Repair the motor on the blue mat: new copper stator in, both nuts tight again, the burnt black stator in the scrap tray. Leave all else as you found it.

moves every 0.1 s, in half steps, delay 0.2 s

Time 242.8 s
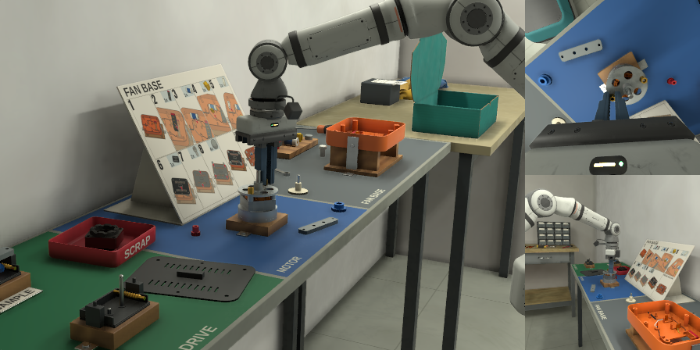C515 R504604621500600500409500458009e595523617

R499500502500616500500
R499500502500614500500
R500500500500614500500
R500500500500616500500
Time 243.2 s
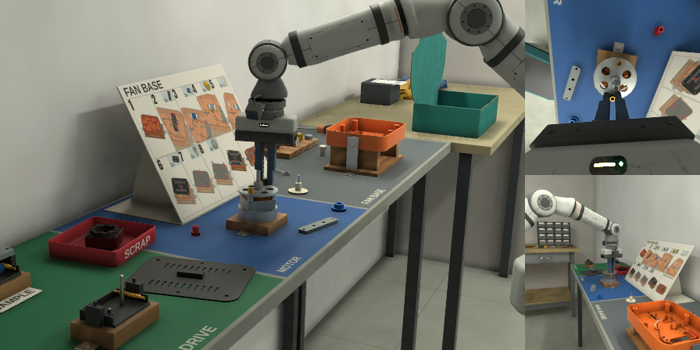C515 R504604621500600500408500539009e595523617

R502500501500612500500
R502500501500592500500
R502500501500568500510
R502500501500538500506
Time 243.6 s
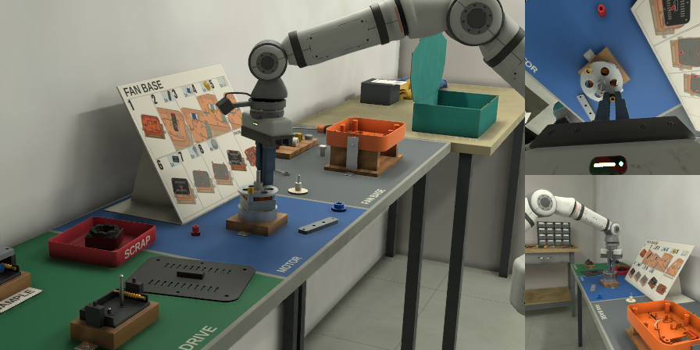C515 R504604621499600500461500592009e595522617

hold
R500498500500502500500
R500498500500492500500
R500500500500454500500
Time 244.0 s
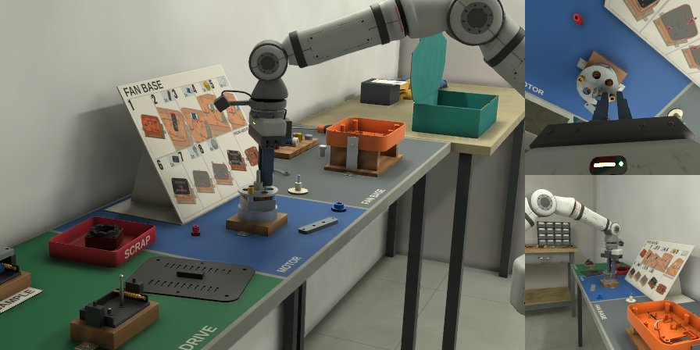C515 R504604622499600500477500597015e595522617

R500500500500412500500
R500500500500390500500
R500500500500384500500
R501500498500384500500
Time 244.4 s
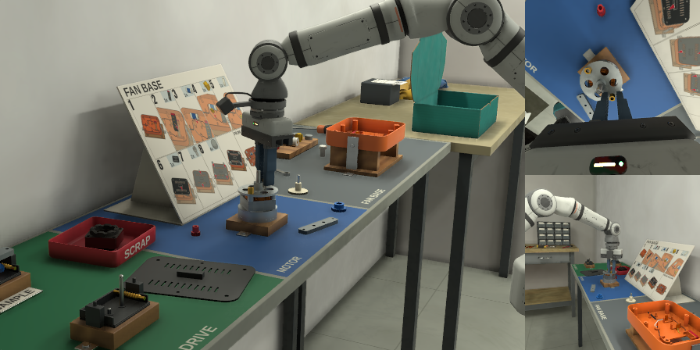C515 R504604622499600500432500573015e595522617

R501500498500384500500
R500498500500384500500
R500498500501384498500
R500500500501386498500
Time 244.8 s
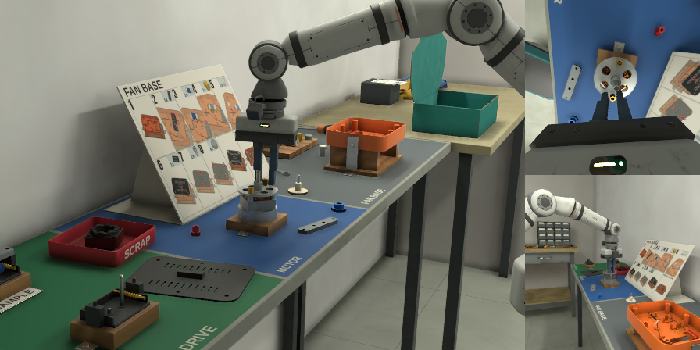C515 R504604621499600500400499497015e595522617

R500500500498386499500
R500500500498384499500
R500500500500384500500
R500500500500384500500
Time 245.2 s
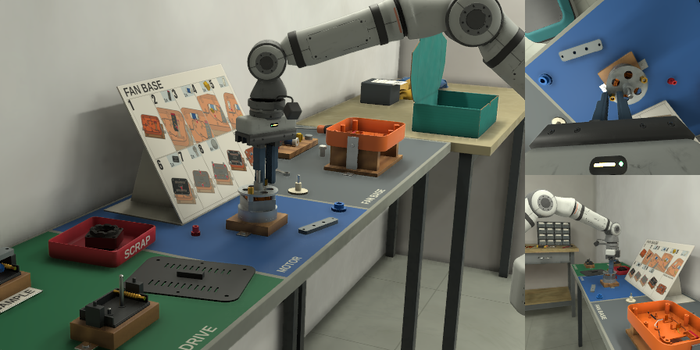C515 R504604622500600500435500424015e594523617

R500498500500384500500
R500498500500384500500
R501498498500386500500
R500500500500386500500
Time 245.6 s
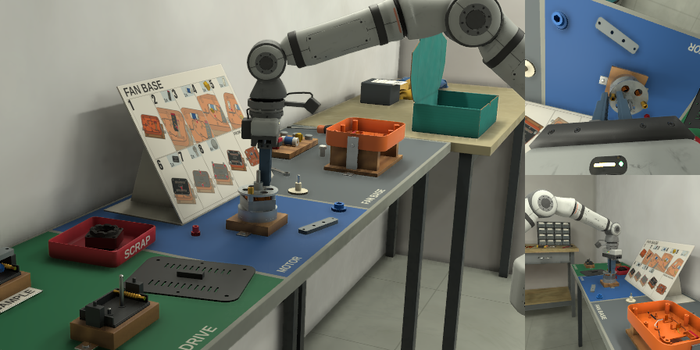C515 R504604621500600500513500401015e594523617

R500500500500384500500
R500500500500384500500
R502498501500384500500
R500500500498384499500
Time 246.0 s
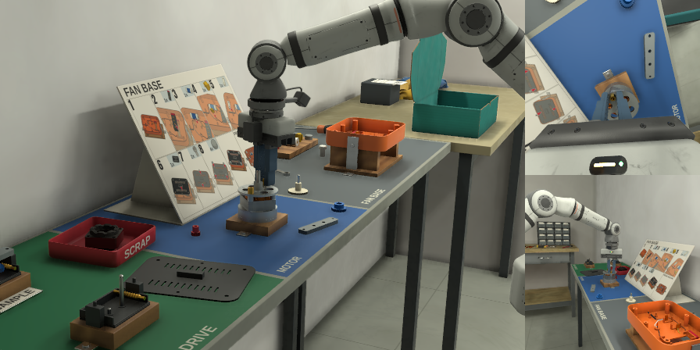C515 R504604621500600501582500443015e595523617

R500500500498386499500
R500500500500386500500
R500498500499388502500
R500500500500406500500
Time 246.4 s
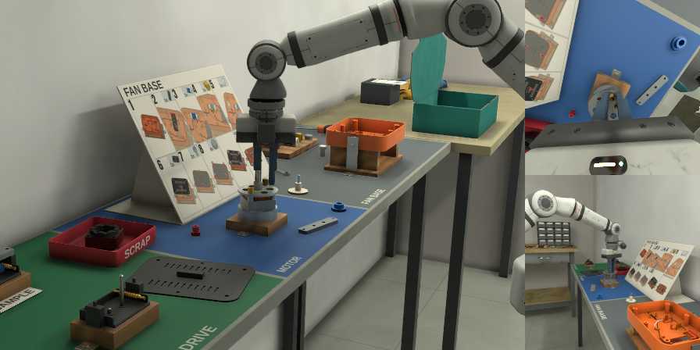C515 R504604622500600500597500523015e595523617

R500500500500432500500
R501500498500464500500
hold
R500500500500498500500
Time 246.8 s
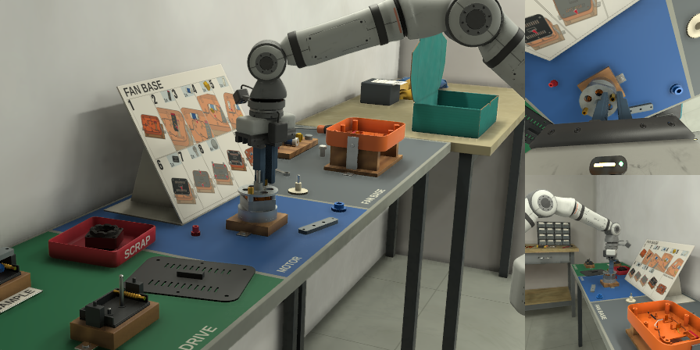C515 R504604621500600500574500568015e595523617

R500500500500500500485
hold
hold
hold
hold
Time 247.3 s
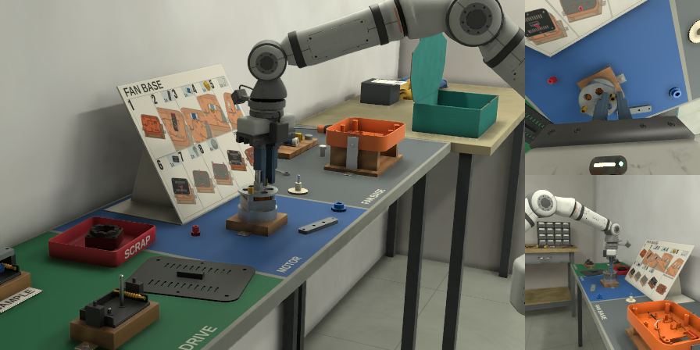C515 R504604621500600500573500568010e595523617

hold
R500498500500546500500
R500498500500592500500
R500498500500614500500
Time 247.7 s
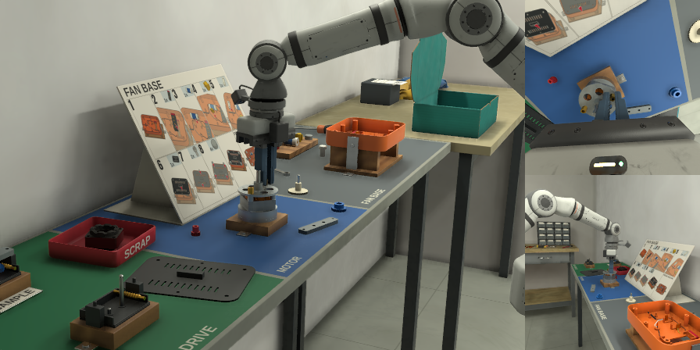C515 R504604621500600500581500559009e595523617

R500498500500616500500
R500498500502616501500
R500498500502614501500
R500498500503614499500
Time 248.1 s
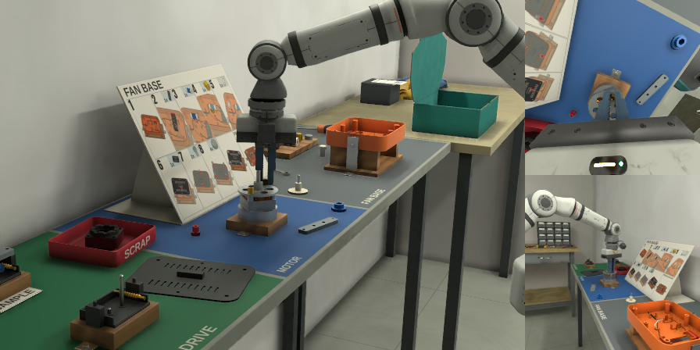C515 R504605621500600500598500480009e595523617

R500498500501616498500
R500498500500616500500
R500498500500616500500
R500498500500616500500
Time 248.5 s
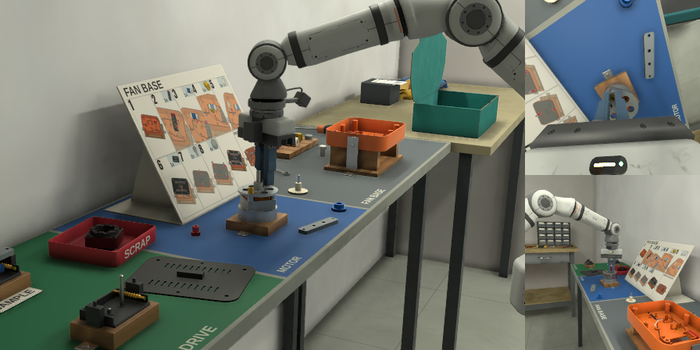C515 R504605621500600500551500414009e595523617

R500498500500614500500
R500498500501614498500
R500498500501616498500
R500498500501616498500
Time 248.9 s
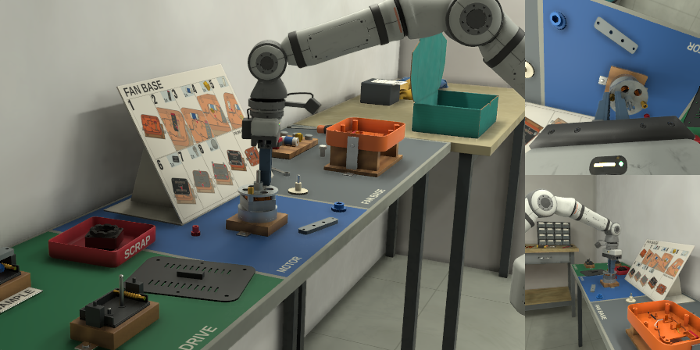C515 R504605621500600500471500404009e595523617

R500498500500616500500
R500498500500616500500
R500498500501616498500
R500498500501614498500
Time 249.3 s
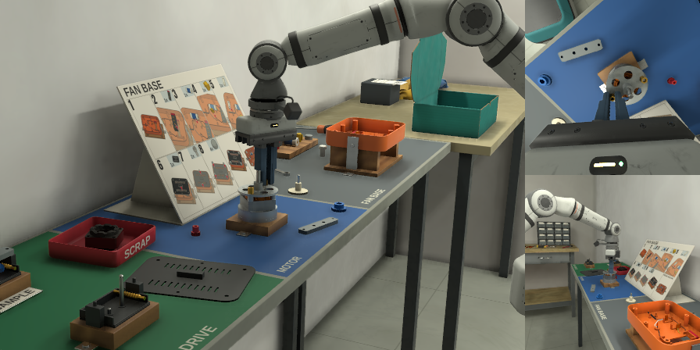C515 R504605621500600500409500458009e595523617

R500498500500614500500
R500498500500616500500
R500498500500616500500
R500498500502616501500
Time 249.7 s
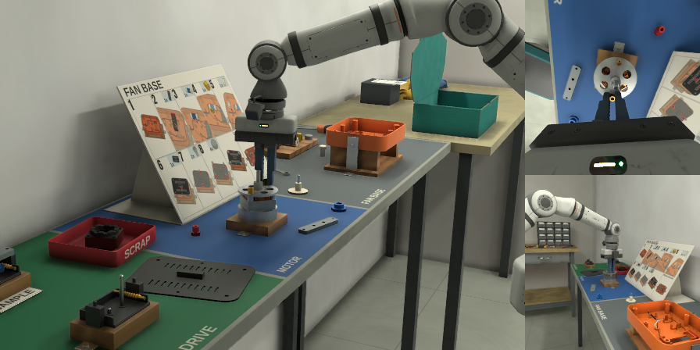C515 R504605621500600499408500539009e595523617

R500498500502612501500
R500498500500592500500
R500498500501566498510
R500498500501536498506
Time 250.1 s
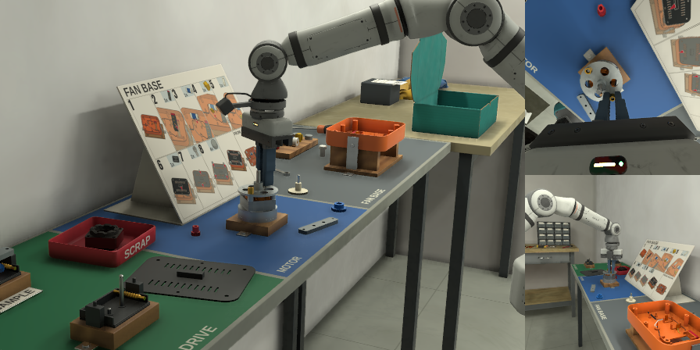C515 R504605621500600500462500592009e595522617

hold
R500500500500502500500
R500502500500492500500
R502500501500454500500
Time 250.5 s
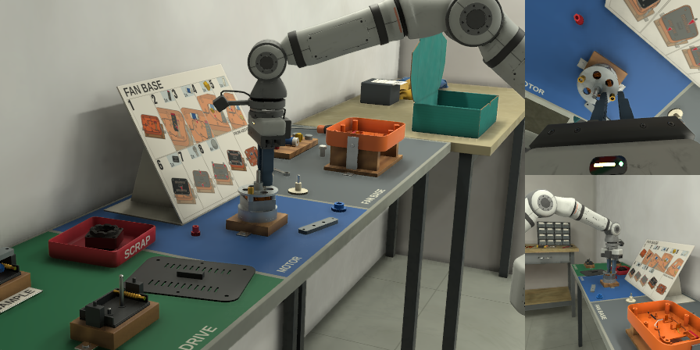C515 R504604621500600500477500597019e595523617

R502500501500412500500
R500500500500388500500
R500500500500384500500
R501500498500384500500
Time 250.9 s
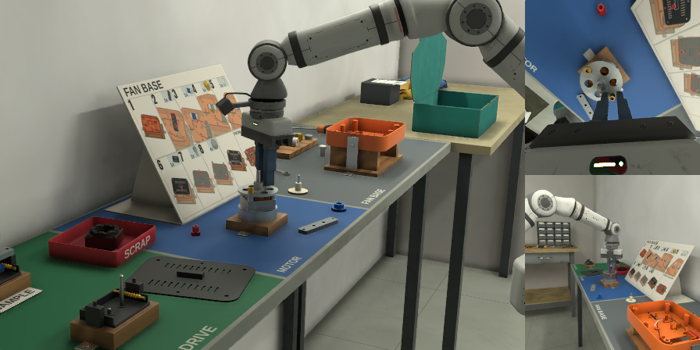C515 R504605622500600500431500572015e595523617

R501498498500386500500
R500500500498386499500
R500500500498384499500
R500500500500384500500
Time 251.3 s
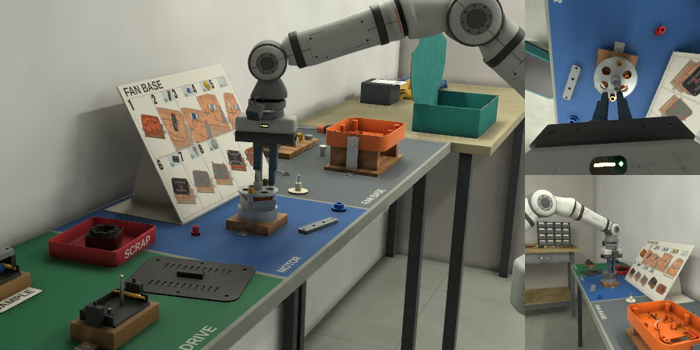C515 R504605621500600500400500497015e595523617

R500498500500384500500
R500498500500384500500
R500500500500386500500
R500500500500386500500
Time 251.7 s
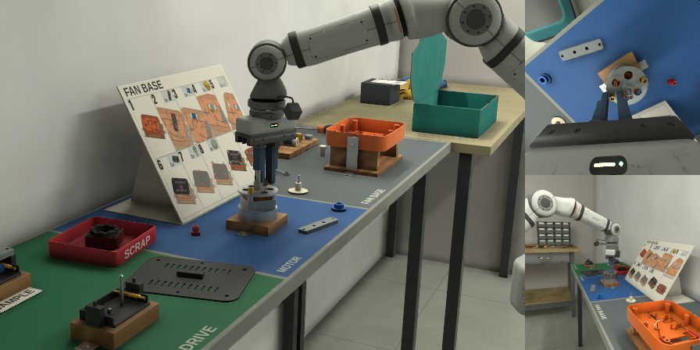C515 R504605622500600500444500417015e595523617

R502500501498384499500
R502500501498384499500
R500498500500384500500
R500498500500384500500
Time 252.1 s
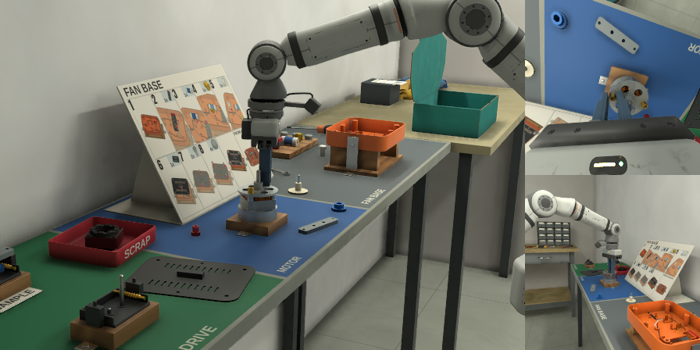C515 R504605622501600500513500401015e595523617

R500500500500386500500
R500500500500386500500
R501500498500384500500
R500498500500384500500
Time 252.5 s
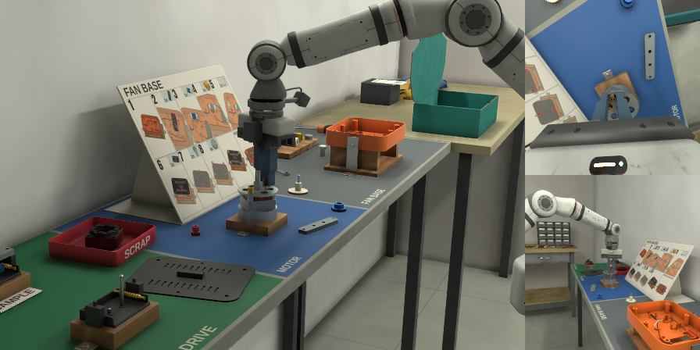C515 R504605622500600500582500443015e594523617

R500500500499384502500
R500500500499384502500
R500500500500388500500
R500498500500408500500
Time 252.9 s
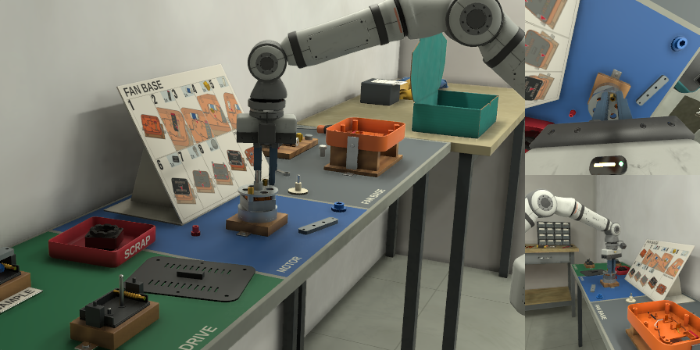C515 R504605621500600500597500524015e595523617

R500500500500432500500
R502500501500464500500
R500500500500488500500
R500500500500498500500
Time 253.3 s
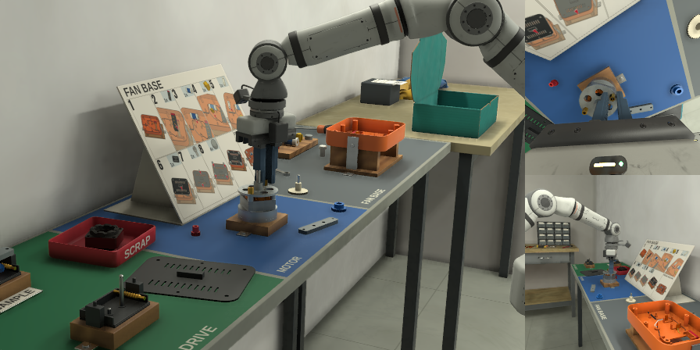C515 R504605622500600500573500568015e595523617

R501498498500500500485
hold
hold
R500500500
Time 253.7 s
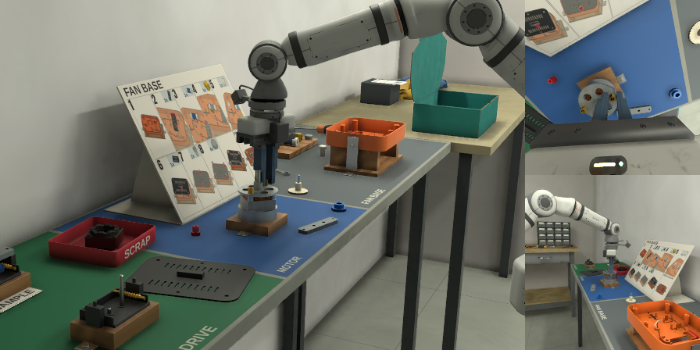C515 R504605621500600500573500569014e595523617

hold
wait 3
R500500500500544500500
R500500500500588500500
R500500500500608500500
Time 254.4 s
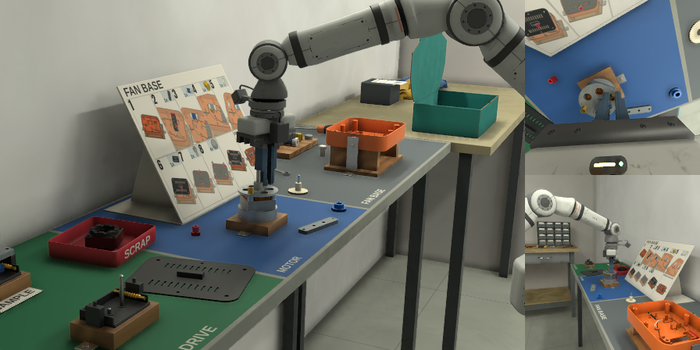C515 R504605621500600500575500567009e595522617

R500500500501610498500
R500500500500610500500
R500500500500610500500
R500500500500610500500
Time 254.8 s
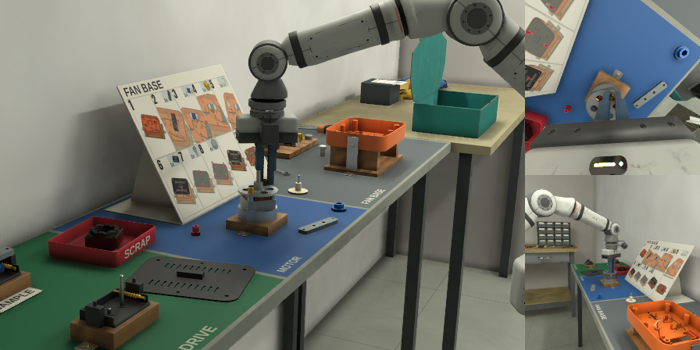C515 R504605621500600500600500495009e595523617

R500500500500610500500
R500500500500610500500
R500500500500610500500
R500500500500610500500
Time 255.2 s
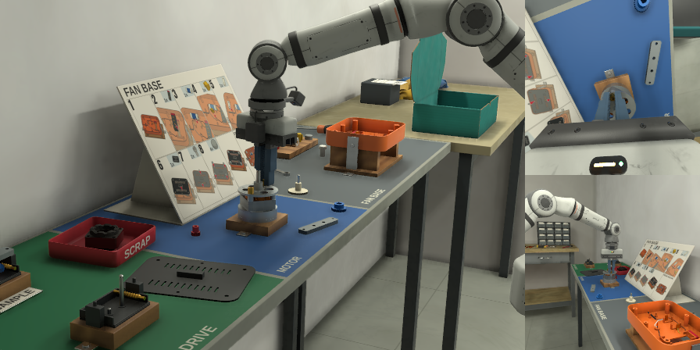C515 R504605621500600500566500425009e595523617

R500500500500608500500
R500500500500608500500
R500500500500610500500
R500500500501610498500
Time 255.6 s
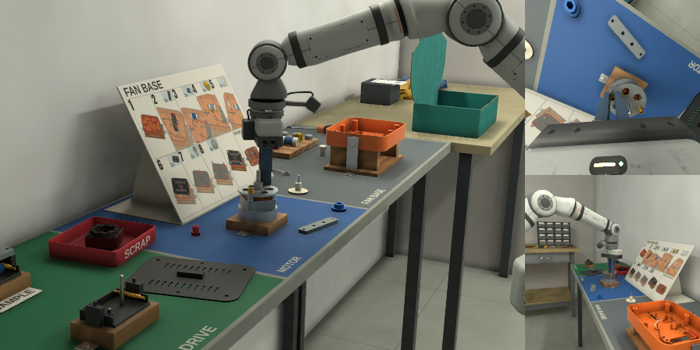C515 R504605621500600500494500400009e595523617

R500500500501610498500
R500500500500610500500
R500500500500610500500
R500500500500612500500
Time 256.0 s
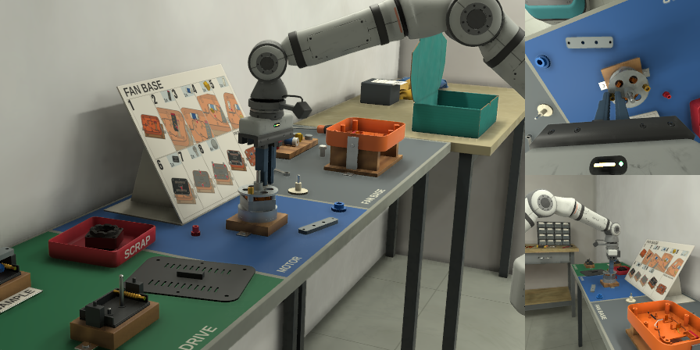C515 R504605621500600500424500435009e595523617

R500500500500610500500
R500500500500592500500
R500500500500570500500
R500500500500540500500
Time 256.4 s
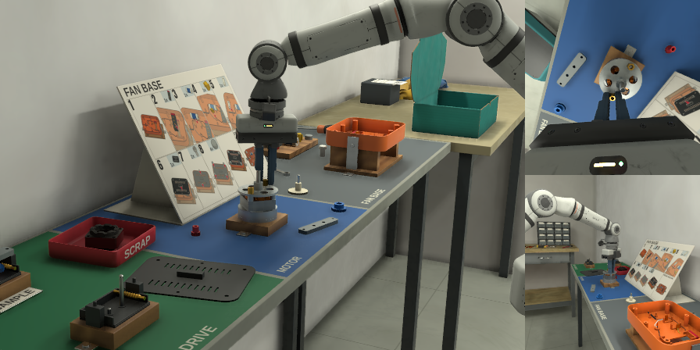C515 R504605621500600500400500505010e595523617

R500500500500516500500
hold
hold
R500500500500502500510
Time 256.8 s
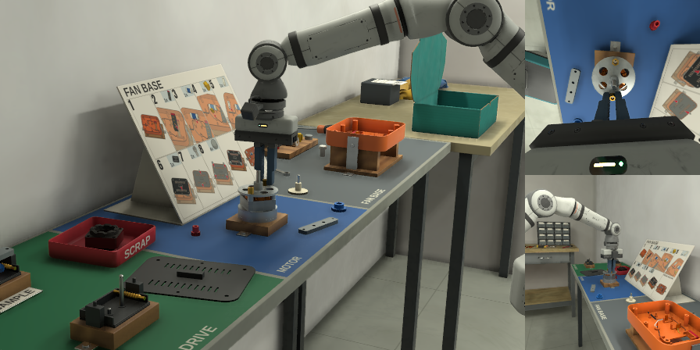C515 R504605622500600500404500528010e595523617

R500500500500500500507
hold
hold
hold
hold
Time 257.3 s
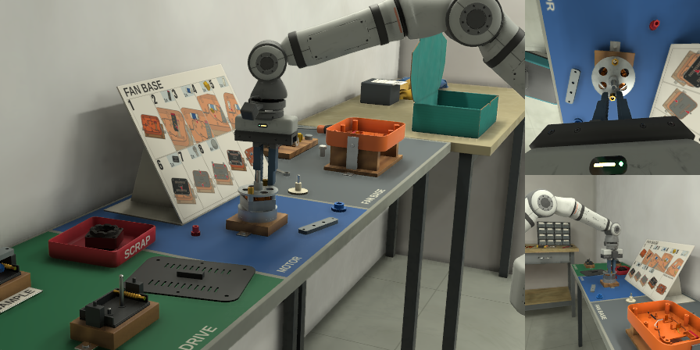C515 R504605622500600500404500528017e595523617

R500486500
R500464500
R503440499
R508424498
R526416499500500500540
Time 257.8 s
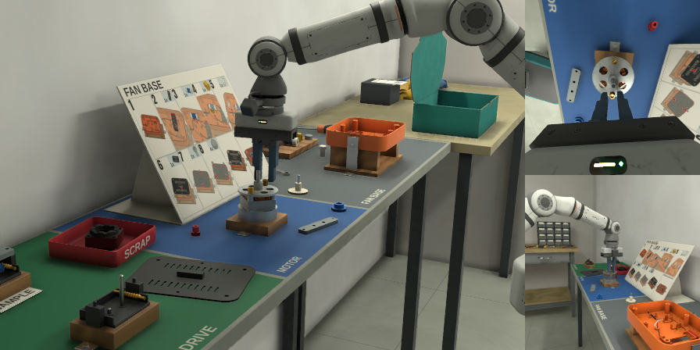C515 R504600622500600500404500529017e596521617

R552416497500500500540
R565430498500500500540
R561448498500500500540
R542470499500500500540
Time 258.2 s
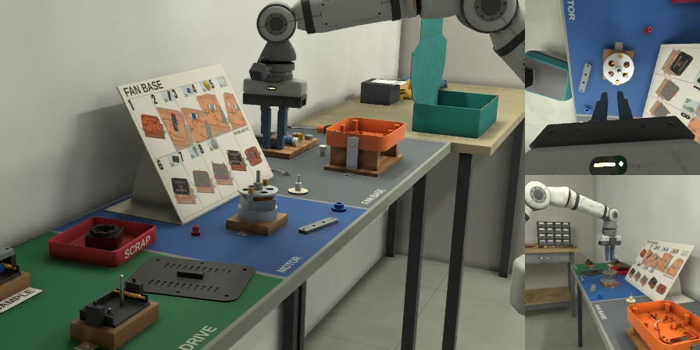C515 R512583621500600500404500529021e606512616

R523486499498500499536
hold
R500500500501502498500
hold
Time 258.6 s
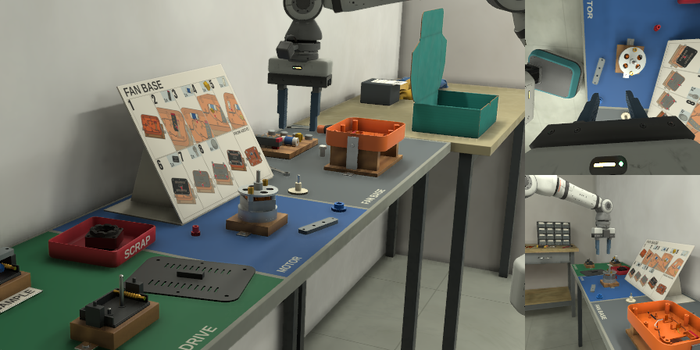C515 R519577621500600499404500529062e612507616

R501498498500500500500
hold
hold
hold
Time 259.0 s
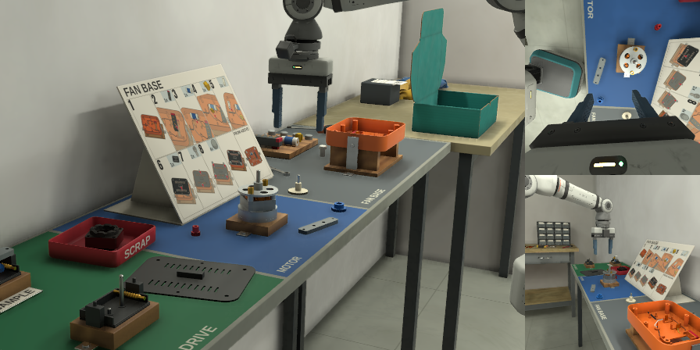C515 R519577621500600500404500529071e612507616

hold
hold
hold
hold
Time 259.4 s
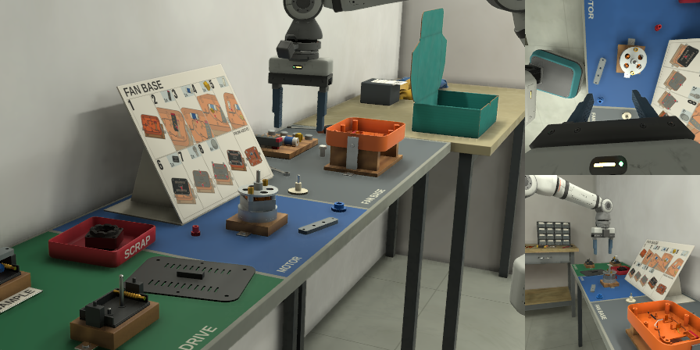C515 R519577621500600500404500529071e612507616

hold
R500500500
hold
hold
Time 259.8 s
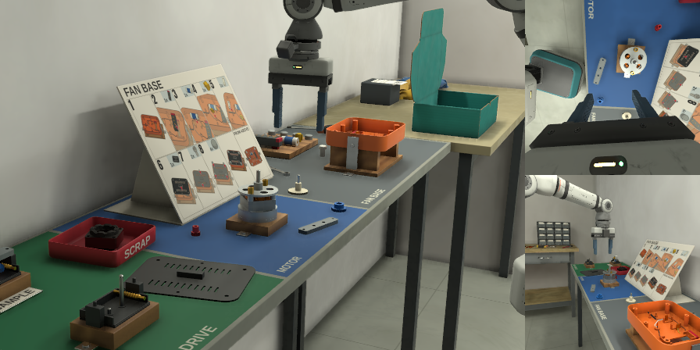C515 R519577621500600500404500529071e612507616

done
